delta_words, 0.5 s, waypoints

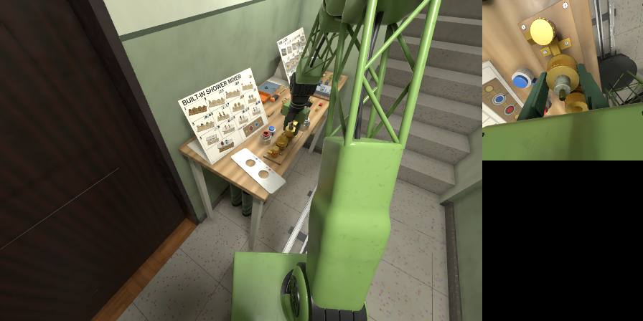R 242 584 696, 0 100 0, 75 0 -66, 49. Camera 641, 0 76 66, 100 0 0

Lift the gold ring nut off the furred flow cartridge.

R up 40 near 1 ccw 23 close 10
